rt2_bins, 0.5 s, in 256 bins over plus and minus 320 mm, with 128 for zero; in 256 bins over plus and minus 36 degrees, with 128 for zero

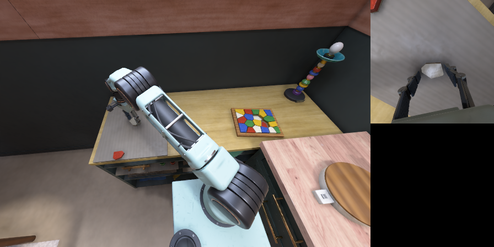R 540 411 863, 0 0 -100, 62 79 0, 76. Base. Head -6 54. Camera -8 128 1540, 58 -6 -81, -10 -100 0

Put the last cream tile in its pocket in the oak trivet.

0 128 128 128 128 128 128 156 128 128 128 128 128
